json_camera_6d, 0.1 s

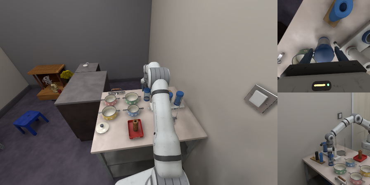R 75 -8 994, 0 78 62, 82 35 -45, 74. Base. Camera 1491, 0 -78 -63
{"arm": {"position": [0.075, -0.008, 0.994], "rotation": [0.568, -0.515, 0.642, 0.823, 0.352, -0.446], "gripper": 0.074}, "base": [0.000, 0.000, 0.000]}

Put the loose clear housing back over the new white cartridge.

{"arm": {"position": [0.075, -0.008, 0.994], "rotation": [0.568, -0.515, 0.642, 0.823, 0.352, -0.446], "gripper": 0.049}, "base": [0.000, 0.000, 0.000]}
